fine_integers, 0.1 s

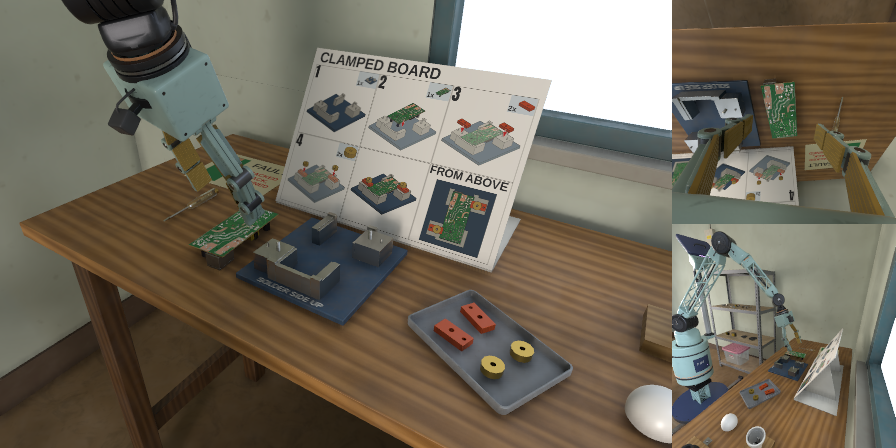R 854 279 97, 39 3 -92, 16 98 10, 120. Camera 388 -218 440, 73 45 -51, 54 -84 1
85413,27935,9657,2413,27366,929,11986

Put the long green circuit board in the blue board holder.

85758,27844,8957,-708,27405,296,11990
